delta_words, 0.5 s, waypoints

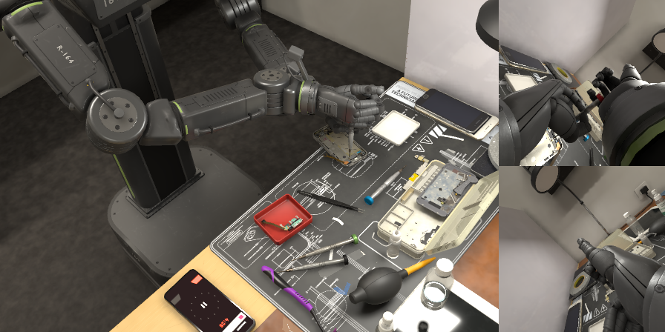R 171 609 688, 94 5 34, 34 -3 -94, 0, tips 54 81 67, 20 40 64, 4 44 71, -11 44 67, -24 41 59. L 119 679 659, 10 0 -100, -100 0 -10, 0, tips 14 -29 90, 16 -45 92, 6 -38 53, -9 -36 47, -18 -35 43. Base. Camera 763, -8 75 66, 99 11 0

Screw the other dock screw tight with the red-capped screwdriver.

R left 3 up 9 tipaway 2 tipright 2t500500500i502503502m497500499r500500500l499500500 L down 1 open 1t499494497i501507496m500500500r500501500l500500500 B500500500
